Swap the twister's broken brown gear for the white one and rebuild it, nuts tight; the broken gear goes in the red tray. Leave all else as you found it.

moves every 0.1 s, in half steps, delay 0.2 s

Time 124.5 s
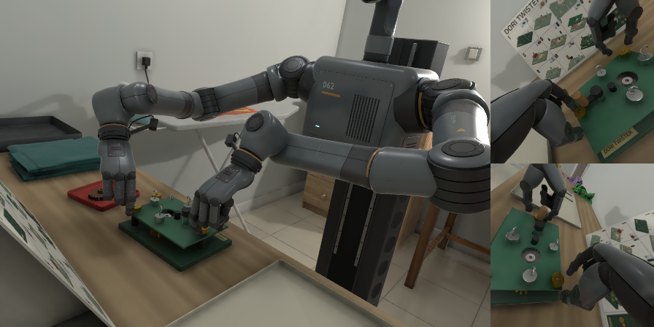C519 R446591422501600500535500406015t517524624i525569625m506544575r487541567e475550523 L492590411500600500570500571017t517476623i526428626m506456575r487460567e585537373

R538498565 L501496464
R493498551t507505500 L534496452e545488474
R473498504t502501500 L543500471
R480502460 L535502503t498496500
R492500464t499500500 L503502520t500499500
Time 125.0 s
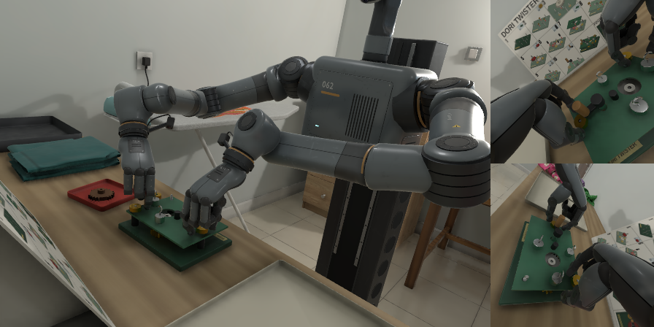C519 R452591433500600500534500406015t517524624i525568625m506544575r487541567e476550535 L491590408500600500571500571017t517478623i525431625m506456575r487460567e583536373

R497500489 L474500520
R498500504 L474498515
hold
L498500499
hold
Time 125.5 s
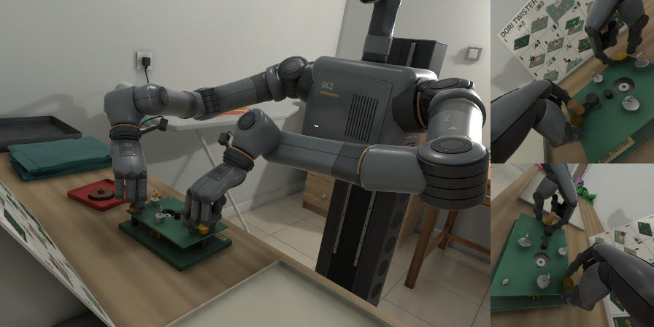C519 R450591427500600500535500406016t517524624i525568625m506544575r487541567e475550528 L490590412500600500571500571015t517476623i525431625m506456575r487460567e582537374

hold
hold
R498500504
R497500501
hold
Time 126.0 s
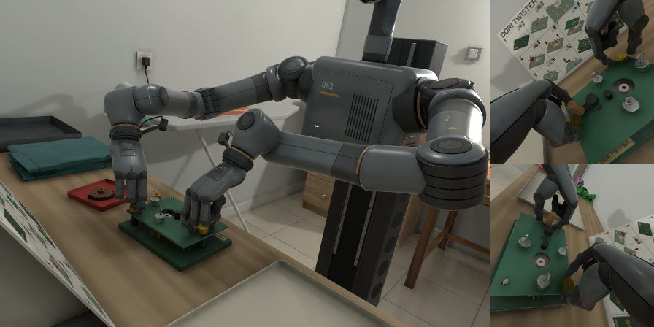C519 R450591427500600500535500406016t517524624i525568625m506544575r487541567e475550529 L490590411500600500571500571015t517476623i525431625m506456575r487460567e582537374

R500500500
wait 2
L501500519
R496500500 L499500531
R472500501 L485498512
R455500494 L475498482e489490503
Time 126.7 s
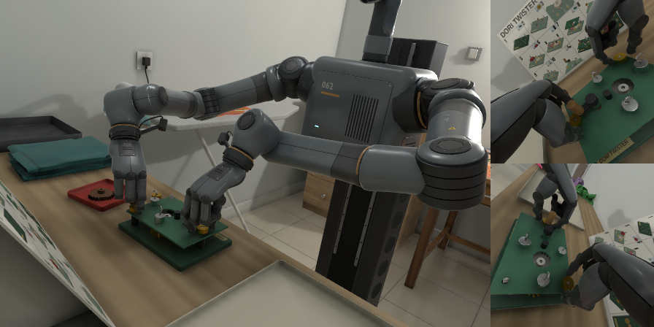C519 R450591427500600500535500406016t517524624i525568625m506544575r487541567e475550529 L490590413500600500571500571015t517476623i525431625m506456575r487460567e581537374

R481500472 L497500458e518486487
R527500458 L529500450e544490476
R563498492 L546500472t498497500
R569498536 L538500509t498494500
R533502554t505503500 L504500543t499498500
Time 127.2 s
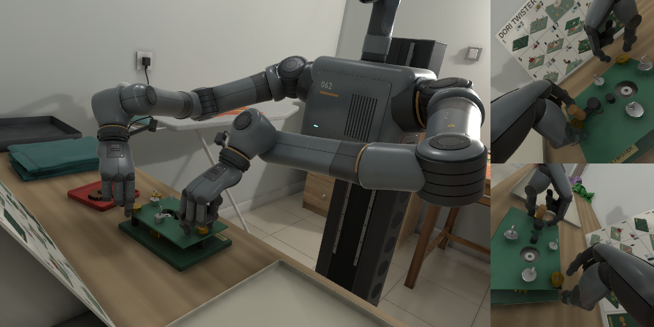C519 R447591423501600500535500406016t517524624i525568625m506544575r487541567e475550523 L489590409501600500571499571020t518481624i525432625m506456575r487460567e583536373

R482502543t507508499 L470498552
R448500504t502503500 L456500527
R445502471t500501500 L463502489i499506499
R474500459 L497500458e515484488
R513500466 L531500451
